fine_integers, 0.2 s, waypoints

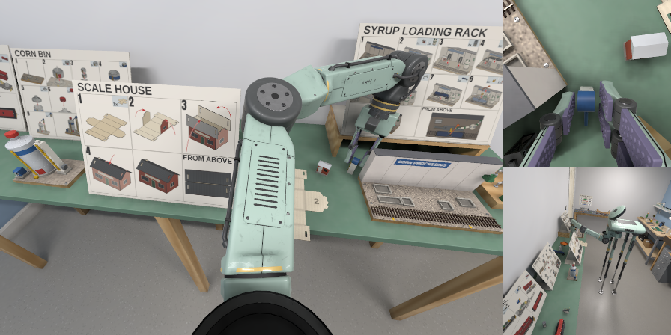R 729 -247 56, -19 12 -98, 53 85 0, 26. Base. Head 7 45. Camera 237 10 468, 71 9 -70, 12 -99 0
72894,-24653,5614,-8113,-28120,-913,2639,0,0,0,1221,7796

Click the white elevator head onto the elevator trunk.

72887,-24665,5628,-8109,-28118,-910,840,2,15,0,1203,7795
